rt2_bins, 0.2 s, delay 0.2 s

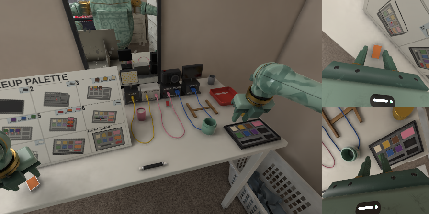R 549 -416 93, 26 -7 -96, -25 -97 0, 29. L 523 315 35, 24 17 -96, 56 -83 -1, 44. Base. Camera 211 -21 489, 76 -19 -62, -25 -97 0

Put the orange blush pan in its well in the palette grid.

0 128 128 128 128 128 128 189 129 126 125 128 128 130 154 128 128 128
